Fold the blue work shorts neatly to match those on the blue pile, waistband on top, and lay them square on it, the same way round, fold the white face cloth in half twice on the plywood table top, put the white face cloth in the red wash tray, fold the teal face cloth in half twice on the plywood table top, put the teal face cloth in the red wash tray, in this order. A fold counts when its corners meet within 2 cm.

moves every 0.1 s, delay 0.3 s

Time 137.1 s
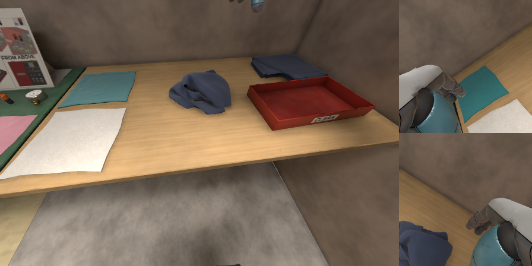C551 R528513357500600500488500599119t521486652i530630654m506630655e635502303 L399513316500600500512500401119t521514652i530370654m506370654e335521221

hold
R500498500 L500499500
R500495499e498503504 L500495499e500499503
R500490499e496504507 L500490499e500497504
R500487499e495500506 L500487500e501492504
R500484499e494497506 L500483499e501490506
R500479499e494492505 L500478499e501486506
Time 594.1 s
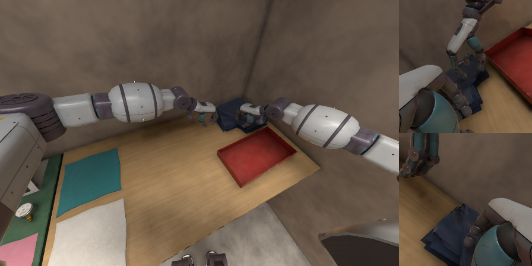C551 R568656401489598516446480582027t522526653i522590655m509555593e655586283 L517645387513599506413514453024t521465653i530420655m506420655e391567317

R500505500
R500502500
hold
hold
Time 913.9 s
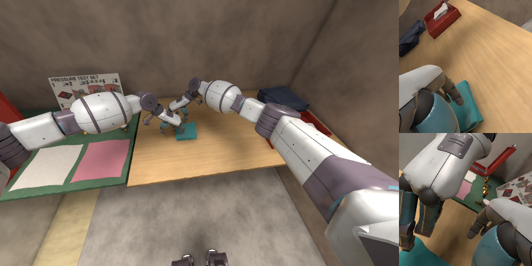C551 R467659406488599490402487486050t522511653i521608654m509554593e572591338 L464658381486599506402487484056t521495653i521390654m509446593e369575297

R505496500500501497500t500506500i501492500m500500498 L482498501499500497500t500501500i500498500
R506496500501501498500t499500500i500499500m499500500 L481499501499500497500
R507497500501501498500t500502500i500498500 L480500500498500497500
R506497501500500498500i500502500m500500501 L481499500498500497500
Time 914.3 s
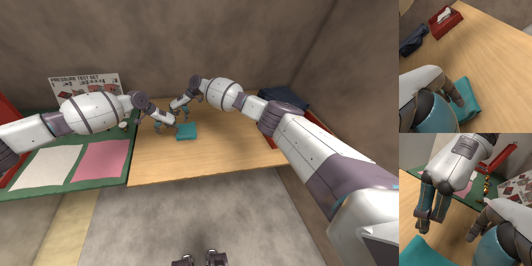C551 R470657406492599490401490487042t522515653i521600655m509554593e573588338 L457656381491599504402491484051t522491653i521394655m509445593e366575293

R506497501500500497500t500501500e503492502 L480499502499500497500
R506498500e504492502 L479500502498500498500
R506499499500501498500 L481500500498501498500
R506500499500501498500 L483500501499500498500
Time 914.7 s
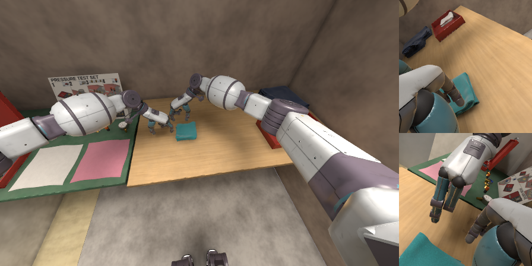C551 R473655406495599491401494488038t522517653i522598655m508554593e576587338 L449656381495600502401496484053t522492654i521392655m509446593e363576289

R505500500 L486500500499500498500
R503500500500500499500 L490500501
R502500500 L495500501
hold
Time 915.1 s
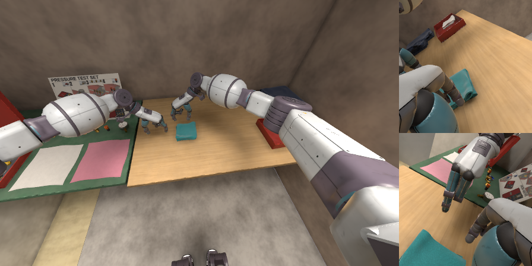C551 R475655406498600491401497489038t522518653i522598655m509554593e578585339 L441656382499600500401499485053t522492654i521392655m509446593e361577286

hold
hold
L504500499
L508500499e501497503
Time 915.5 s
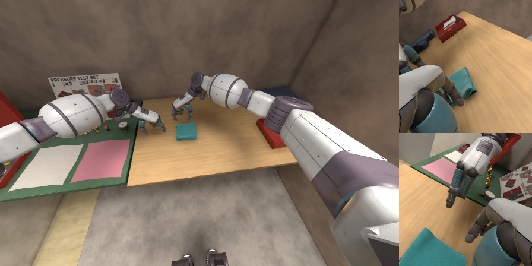C551 R476655406499600491401498489038t522518653i522598655m509554593e578584339 L438656382500600500401500485053t522492654i521392655m509446593e360577285

L514501499501500501500
R500500500 L517501499
L519502498501500502500
L519503498501500502500
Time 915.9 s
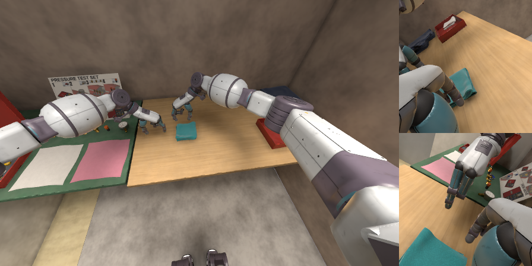C551 R476655406499600491401498489038t522518653i522598655m509554593e578584339 L440656381500600500401500485053t522492654i521392655m509446593e360576286

L519504498501500502500
L517505498501500502500
L514506499502500502500
L512506499502500502500e504498506
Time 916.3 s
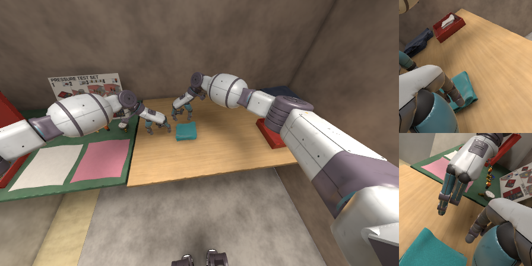C551 R476655406499600491401498489038t522518653i522598655m509554593e578584339 L447657381497600501401497485053t522492654i521392655m509446593e362576288

L511507498501500502500
L509508499
L507511499
L505513499
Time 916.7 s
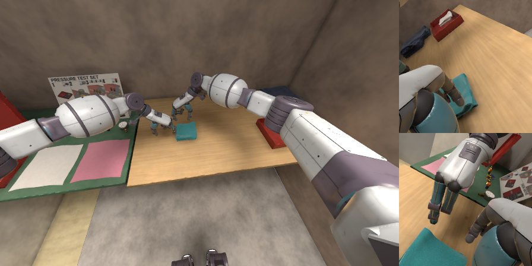C551 R476655406499600491401498489038t522518653i522598655m509554593e578584339 L454659380494600503401495485053t522492654i521392655m509446593e364577291

L503511499
L501509499
L501504500
hold
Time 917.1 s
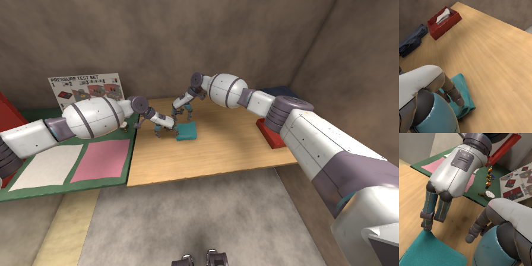C551 R476655406499600491401498489038t522518653i522598655m509554593e578584339 L457664380493600504401494485053t522492654i521392655m509446593e366579292

hold
hold
hold
L499502500
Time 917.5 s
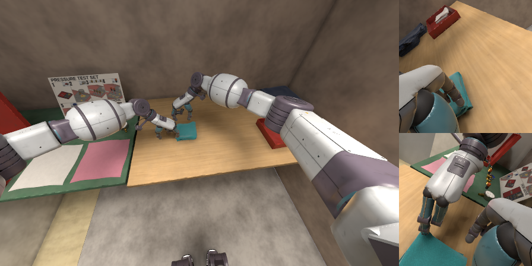C551 R476655406499600491401498489038t522518653i522598655m509554593e578584339 L457666379493600504401494485053t522492654i521392655m509446593e367580292

L499503501
L500504501
L501504500
L500504500500500501500
L500504500
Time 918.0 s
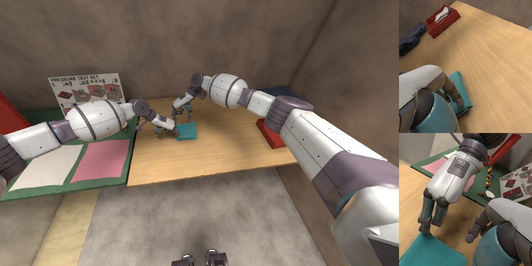C551 R476655406499600491401498489038t522518653i522598655m509554593e578584339 L457667380493600504401494485053t522492654i521392655m509446593e367580292

L500504500
L500505500
L499504500
L499504500
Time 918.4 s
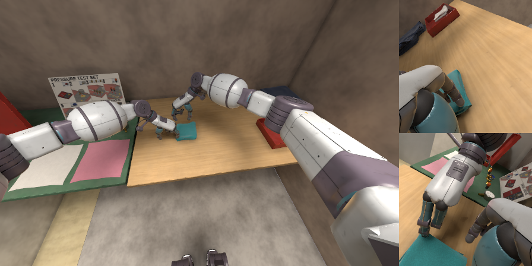C551 R476655406499600491401498489038t522518653i522598655m509554593e578584339 L457668380492600504401493485053t522492654i521392655m509446593e368581293

L499504500
L500505500
hold
hold
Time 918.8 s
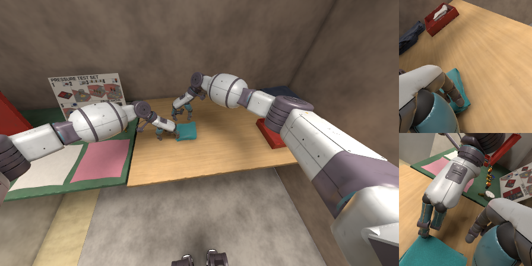C551 R476655406499600491401498489038t522518653i522598655m509554593e578584339 L457670380492600504401493485053t522492654i521392655m509446593e368582293

L500500500
hold
hold
hold
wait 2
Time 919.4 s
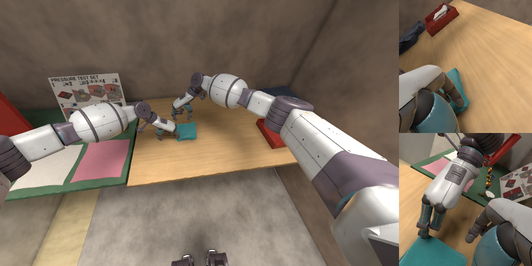C551 R476655406499600491401498489038t522518653i522598655m509554593e578584339 L457670380493600504401493485053t522492654i521392655m509446593e368582292

hold
hold
L499502500
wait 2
Li501499500
L500502501
hold
L500502500
hold
Li500499500
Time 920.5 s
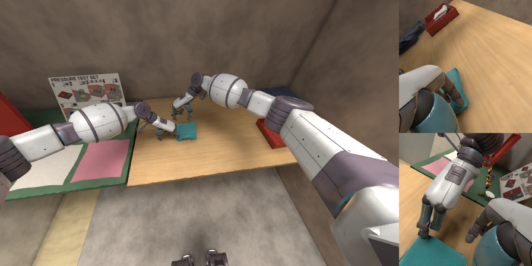C551 R476655406499600491401498489038t522518653i522598655m509554593e578584339 L457671380493600504401494485053t522492654i522392655m509446593e368582292

hold
hold
hold
Li500499500
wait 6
L500503500
hold
L500502500
Li500499500
hold
hold
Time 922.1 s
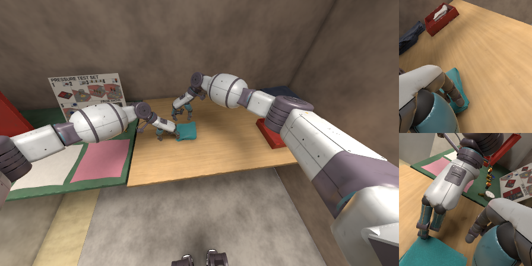C551 R476655406499600491401498489038t522518653i522598655m509554593e578584339 L457671380493600504401494485053t522492654i521392655m509446593e368583292

Rt500498500i500502500 L499498500
Rt500496500i500504500 L499493500i500498500
R500501500 L499488500
R501501499 L500484500500499501500
R501501498 L499483500i500501500
R501501498i499500500 L497484499
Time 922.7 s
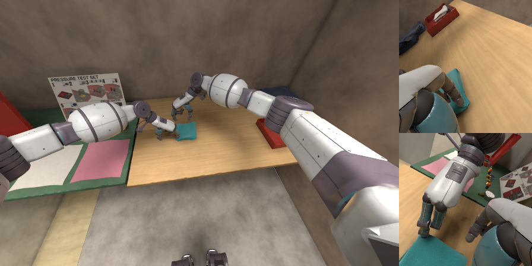C551 R476655406499600491401498489042t521515653i522601655m509554593e578584339 L457669380493600504401493485054t522492654i521391655m509446593e368582292

R501502497 L493485498500499499500
R502503497 L488486497500498498500
R502503496 L483487496500497497500e487492488
R501503495 L481488495500498497500
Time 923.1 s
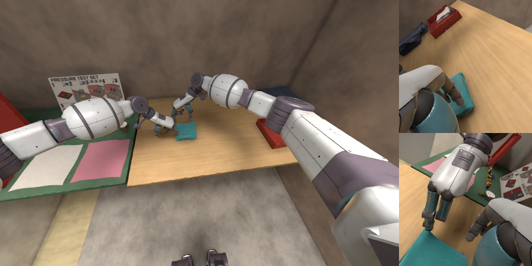C551 R477655406499600491401498489044t522514653i521602655m509554593e579585339 L456662379492600504402493484053t522492654i521391655m509446593e366579292

R501503495 L479489494500498497500
R502504496 L479491493499498497500
R502503496 L480492494499497498500
R502503496 L482492494500495498500
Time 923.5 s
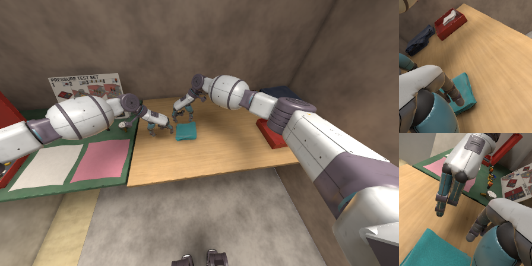C551 R477656404499600491401498489044t522514653i521602655m509554593e581585338 L449656378496600504402497480053t521492654i521391655m509446593e360576287

R502504496 L483493493500494498500
R501504497 L482494491499494498500
R501504497 L483494491499493498500e487492483
R501504497 L484495490499493498500e487491482
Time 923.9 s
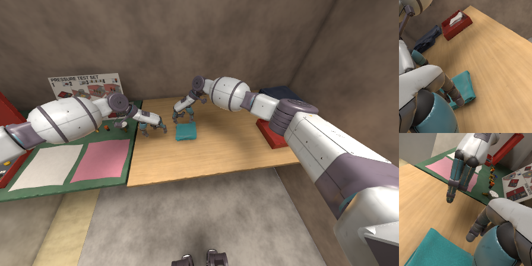C551 R478658402499600491401498489044t522514653i521602655m509554593e582586337 L441653375499600504403500474053t522492654i521391655m509446593e355574279

R501505497 L483495489500493499500
R501504497 L484495488500494498500
R501505496 L485496488499494498500
R501505497 L487498489499494499500
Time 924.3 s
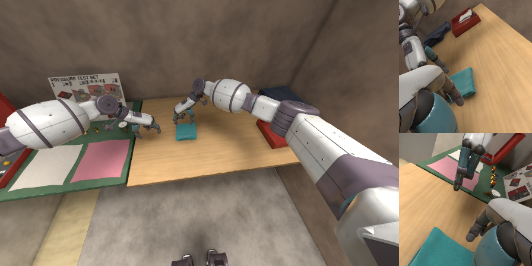C551 R479659401499600491401498489044t522514653i521602655m509554593e584587336 L434650371501600503406502465053t522492654i521391655m509446593e349571271

R500504498 L489499492500495499500
L492500494500497499500
R500502499 L496500497
hold
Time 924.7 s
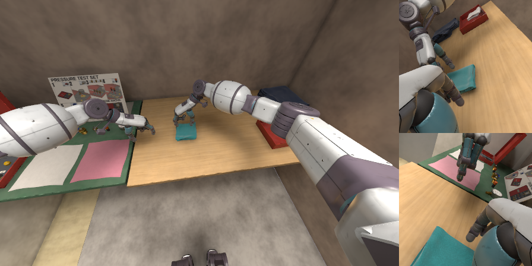C551 R479661400499600491401498489044t522514653i521602655m509554593e585588336 L428648366503600503410504456053t522492654i521391655m509446593e345569263

hold
hold
hold
hold
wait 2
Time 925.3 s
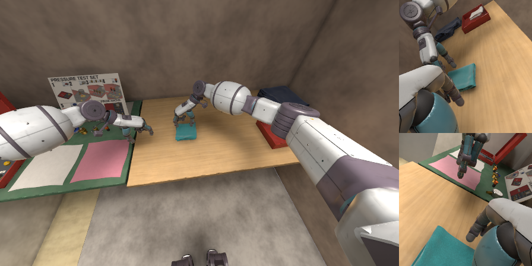C551 R479662399499600491401498489044t522514653i521602655m509554593e585589336 L426648365504600503411505455053t522492654i521391655m509446593e343569260

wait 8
R500501500
R501503500
R501505500
R501505500
R500505500
R500505500
R500506499
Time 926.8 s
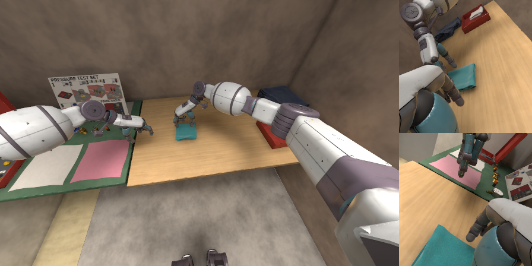C551 R479663399499600491401498489044t522514653i521602655m509554593e585589335 L426649365504600503411504455053t522492654i521391655m509446593e343569260

R501506499
R501506500
R500506500
R500506500
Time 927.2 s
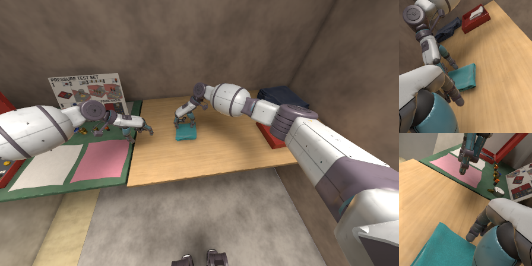C551 R479665399499600491401498489044t522514653i521602655m509554593e584590335 L426649365504600503411504455053t522492654i521391655m509446593e343569260

R500506500
R500506500e498498501
R500506500e498498501
R500505501e498501500
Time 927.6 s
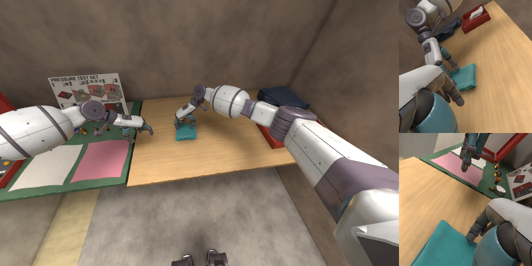C551 R480668399499600491401498489044t522514653i521602655m509554593e584592335 L426648365504600503411504455053t522492654i521391655m509446593e343569260

R500507499
R500506500
R501505501
R501506500
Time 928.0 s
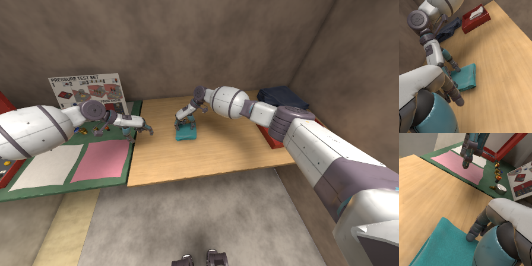C551 R480670399499600491401498489044t522514653i521602655m509554593e583592335 L426649365504600503411505455053t522492654i521391655m509446593e343569261

R500507500i501500500
R500507500
R500500500
hold
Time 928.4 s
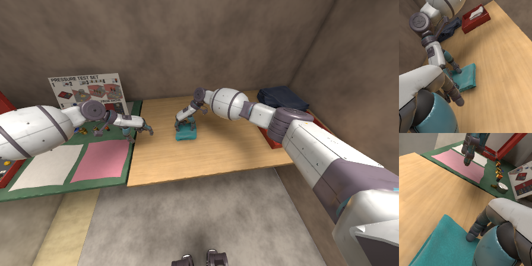C551 R480672399499600491401498489044t522514653i521602655m509554593e582593335 L426649365504600503411504455053t522492654i521391655m509446593e343569261

Ri500501500
Rt499500500
hold
hold
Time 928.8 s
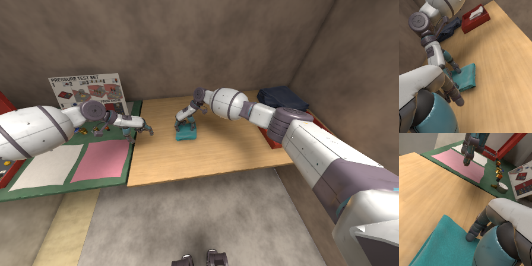C551 R479672399499600491401498489044t522514653i522602655m509554593e582593335 L426649365504600503411504455053t522492654i521391655m509446593e343569261

Rt500503500i500497500
Rt500505500i500495500
R501503500i500495500
Rt500505500i500495500
Ri500495500
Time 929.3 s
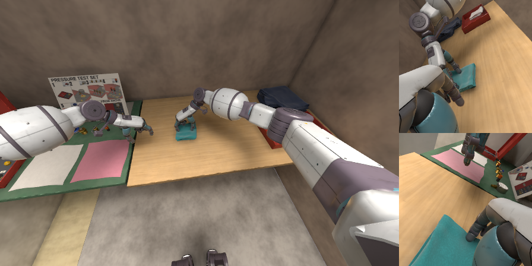C551 R479672399499600491401498489044t521514653i522602655m509554593e582593335 L426649365504600503411505455053t522492654i521391655m509446593e343569261

R500503500t500504500i500495500
Rt500504500i500495500
Rt500505500i500495500
Ri501495500
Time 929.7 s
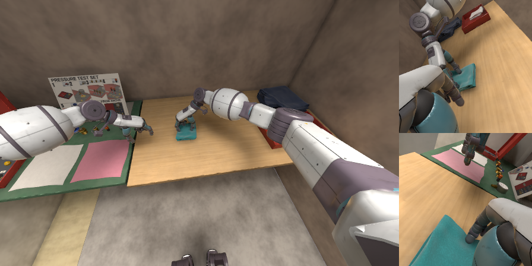C551 R480672399499600491401498489039t521517653i521597655m509554593e582593335 L426649365504600503411505455053t522492654i521391655m509446593e343569261

R500503500t500505500i501495500
Rt500505500i501495500
Rt500505500i500495500
Rt500506500i500495500
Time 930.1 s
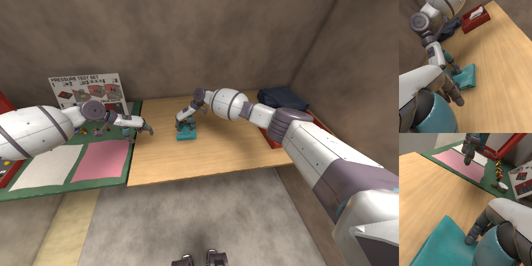C551 R480672399499600491401498489035t521518653i522593655m509554593e582593335 L426649365504600503411505455053t522492654i521391655m509446593e343569261

Ri500494500
Rt500506500i501494500
R500504500t500506500i501494500
Rt500506500i501493500
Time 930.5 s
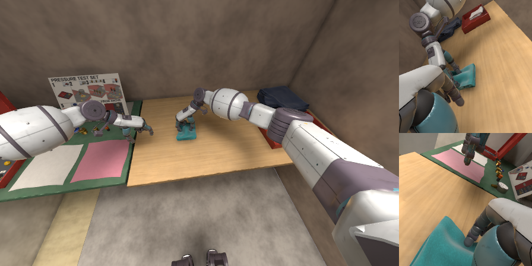C551 R480672399499600491401498489031t521521654i522589655m509554593e582593335 L426649365504600503411505455053t522492654i521391655m509446593e343569261

R500503500t500507500i501493500
Rt500507499i501493499
Rt500508499i501492499
Rt500508499
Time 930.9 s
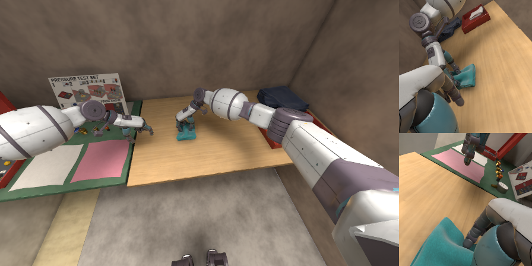C551 R479672399499600491401498489025t521524654i523584655m509554593e582593335 L426649365504600503411505455053t522492654i521391655m509446593e343569261

Ri500494500
Rt500501500i501494500
Rt500503499i500496499
Rt501510498i502491497m500500498
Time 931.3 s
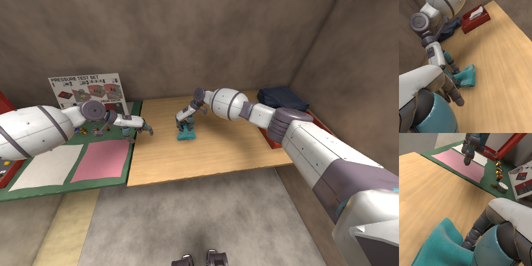C551 R479672399499600491401498489016t521530654i524578655m509554593e582593335 L426649365504600503411505455053t522492654i521391655m509446593e343569261

R501504500t501516497i502486496m500499496
Rt501517496i502485495
Rt501515497m500500496
Rm500500496
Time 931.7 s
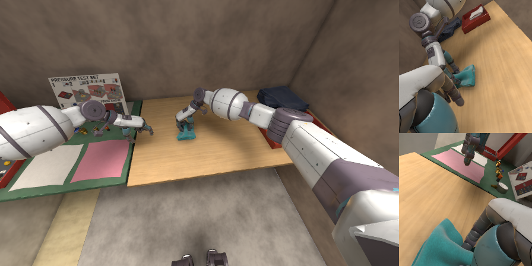C551 R479672399499600491401498489013t522531653i524575655m509554593e582593335 L426649365504600503411505455053t522492654i521391655m509446593e343569261

Ri502488496m500500496
Rm500500496
Rt501514497i502487496m500500496
Rm500500496
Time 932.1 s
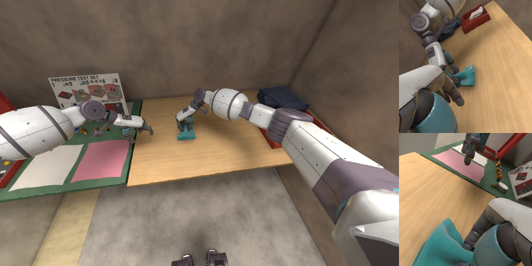C551 R479673399499600491401498489007t522536653i524572654m509554587e582593335 L426649365504600503411505455053t522492654i521391655m509446593e343569261

Rm500500496
R500504500i502486496m500501497
Rt501515496m500501498
Rm500501498
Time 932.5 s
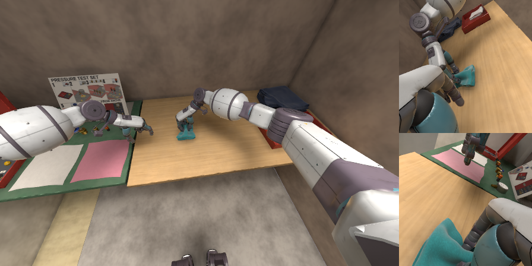C551 R480672399499600491401498489007t522536653i524572655m509554582e582593335 L426649365504600503411505455053t522492654i521391655m509446593e343569261

R500503500i502486495m500501499
Rt501516496
hold
hold
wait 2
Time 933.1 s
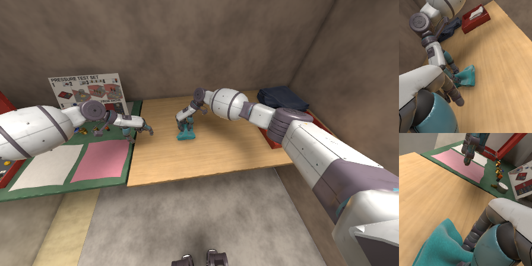C551 R480672399499600491401498489007t522536653i524571655m509556578e582593335 L426649365504600503411505455053t522492654i521391655m509446593e343569261

hold
R501504500
hold
hold
R500503500
hold
R500504500
hold
hold
R501503500
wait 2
R500500500
R500498500
R500495500
R501492500
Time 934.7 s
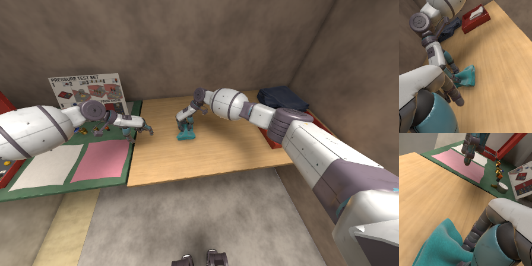C551 R480672399499600491401498489007t522536653i524571655m509556578e582593334 L426649365504600503411505455053t522492654i521391655m509446593e343569261

R501489500
R500487500500500499500
R500487500
R501487500
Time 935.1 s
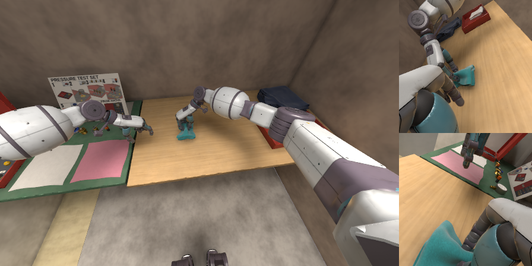C551 R480669399499600491401498489006t521537653i524571655m509556578e583593334 L426648365504600503411505455053t522492654i521391655m509446593e343569260

R502488499
R502487499
R503487499
R504487500499499500500e505492502
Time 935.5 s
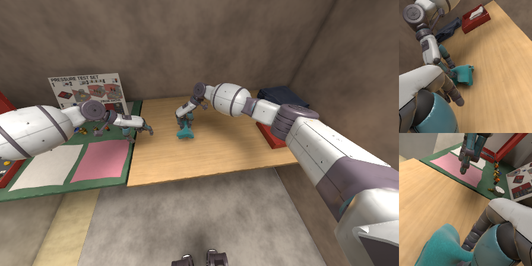C551 R480664399500600491401499489006t521537653i524571655m509556578e585590335 L426649365504600503411505455053t522492654i521391655m509446593e343569261

R504489500e505492502
R503491499e505494501
R503492499
R503493500
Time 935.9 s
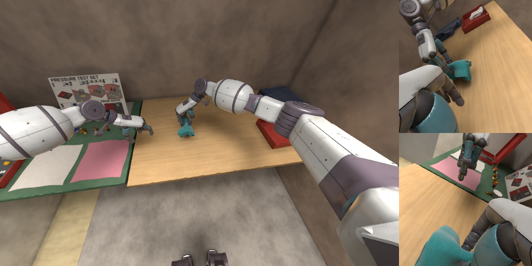C551 R481658399500600491401499488006t521537653i524571655m509556578e587587336 L426648365504600503411505455053t522492654i521391655m509446593e343569261

hold
hold
hold
hold
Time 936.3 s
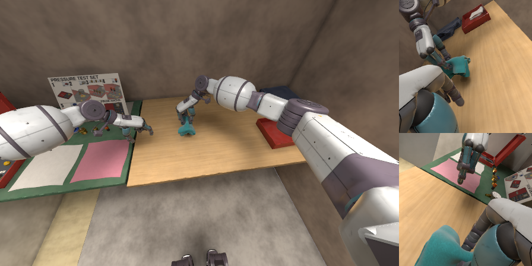C551 R483655399500600491401499488006t521537653i524571655m509556578e589585336 L426648365504600503411505455053t522492654i521391655m509446593e343569260

R505496500500502500500
R511492499501505500500
R519488499501508500500
R523485499500510501500
R528482499501511501500
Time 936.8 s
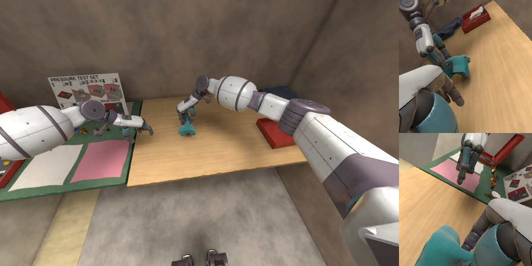C551 R484654399500600491400499490006t521537653i524571655m509556578e590585336 L426648365504600503411505455053t522492654i521391655m509446593e344569260

R531482499501512500500e538487487
R533485498500513500500e537487486
R533488498500513500500e536489484
R534493498500512500500e534493483
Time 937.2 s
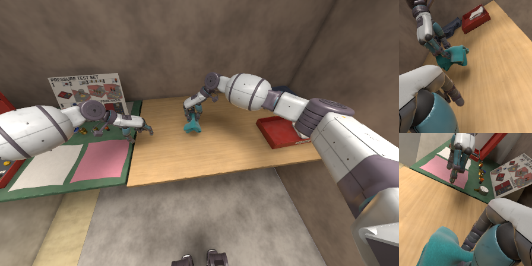C551 R494647398498600493400498505006t520537653i524571655m509556578e603582332 L426648365504600503411505455053t522492654i521391655m509446593e343569260

R534494499501511500500e532493482
R535496499500511500500e531492481
R535496498500512500500
R537497497500512500500
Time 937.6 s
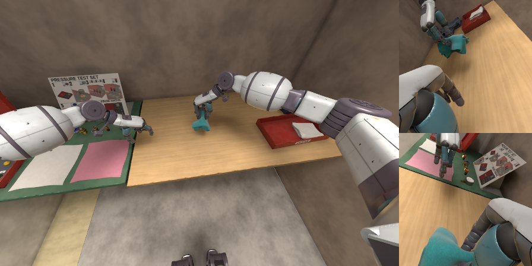C551 R509642398497600494403499524006t519537653i524570655m509556578e618577326 L426649365504600503411505455053t522492654i521391655m509446593e343569260

R537497498500511500500
R537498498500511499500
R537498497500511499500
R538497498500512499500e525489478
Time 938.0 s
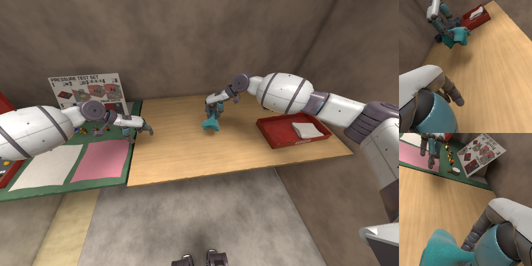C551 R524640397496600495408498540005t518537653i524570655m509556578e631574317 L426649365504600503411505455053t522492654i521391655m509446593e343569260

R538497498500512499500e524488478
R538498497500511500500e523489477
R538500497500511499500
R538499498501512499500
